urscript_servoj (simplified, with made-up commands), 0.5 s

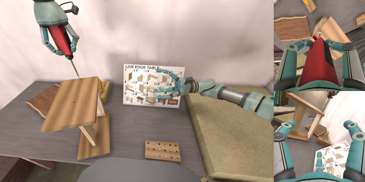R joints 76 43 -95 83 -14 63 144, 530 -57 1170, -6 100 0, 100 6 -2, 134, tips 0 -75 147, 65 38 147, -65 37 147. L joints 135 41 -118 76 -104 125 -104, 517 328 1349, 2 0 -100, 1 -100 0, 39, tips 0 25 145, 21 -16 146, -30 -10 146. Torso joints 497. Base. Head 5 44. Camera 110 8 1537, 71 7 -70, 10 -100 0
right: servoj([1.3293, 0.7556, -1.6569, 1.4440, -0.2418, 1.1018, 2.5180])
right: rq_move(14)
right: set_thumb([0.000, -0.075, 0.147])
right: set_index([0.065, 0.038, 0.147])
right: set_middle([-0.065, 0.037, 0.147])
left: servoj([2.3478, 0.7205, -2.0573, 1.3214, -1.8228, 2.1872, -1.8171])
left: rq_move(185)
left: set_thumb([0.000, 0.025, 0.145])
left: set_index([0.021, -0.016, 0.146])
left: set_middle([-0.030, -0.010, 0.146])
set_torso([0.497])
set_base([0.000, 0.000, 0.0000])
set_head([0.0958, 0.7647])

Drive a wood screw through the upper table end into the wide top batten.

right: servoj([1.3293, 0.7537, -1.6571, 1.4408, -0.2422, 1.1033, 2.5180])
right: rq_move(13)
right: set_thumb([0.000, -0.075, 0.146])
right: set_index([0.066, 0.038, 0.147])
right: set_middle([-0.066, 0.038, 0.147])
left: servoj([2.3263, 0.7359, -2.0450, 1.3500, -1.8232, 2.1602, -1.7845])
left: rq_move(211)
left: set_thumb([-0.001, -0.007, 0.126])
left: set_index([-0.017, 0.006, 0.116])
left: set_middle([0.017, 0.013, 0.109])
set_base([0.000, 0.000, 0.0001])
set_head([0.0940, 0.7644])
